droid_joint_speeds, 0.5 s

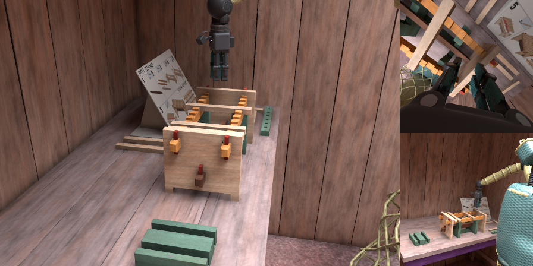R joints 132 34 31 102 -57 -57 20, 752 -250 270, -1 0 -100, 34 -94 -1, 31. Torso joints 727. Base. Camera 611 1066 621, 14 -91 -40, -99 -16 0

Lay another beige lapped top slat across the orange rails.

[-0.14, 0.30, 0.02, -0.22, -0.16, -0.14, -1.03, 0.72, 0.000, 0.000, 0.000, 0.000]
